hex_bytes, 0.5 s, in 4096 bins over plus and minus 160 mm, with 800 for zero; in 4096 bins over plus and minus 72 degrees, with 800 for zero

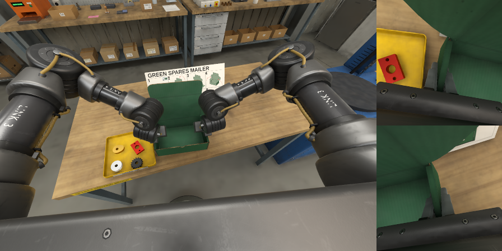R 75 572 382, -7 88 46, 99 0 15, 9. L -158 571 347, -7 88 47, 99 0 16, 9. Base. Head -5 55. Camera 650, 0 82 57, 100 0 0

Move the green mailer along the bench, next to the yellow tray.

8669219268067FB7FCECF85E92B921800800800F07800800801800800
